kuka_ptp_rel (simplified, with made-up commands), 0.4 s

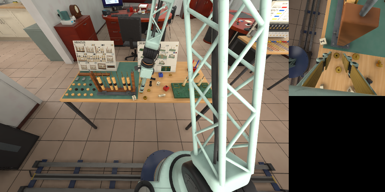R joints -16 34 121 28 24 -100, 640 243 823, -1 20 -98, 100 2 0, 48. Torso joints 24. Base. Camera 56 211 1447, 62 1 -79, 1 -100 0

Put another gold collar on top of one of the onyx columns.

PTP_REL {A1 -0.12, A2 0.34, A3 0.00, A4 0.32, A5 -0.30, A6 -0.24}
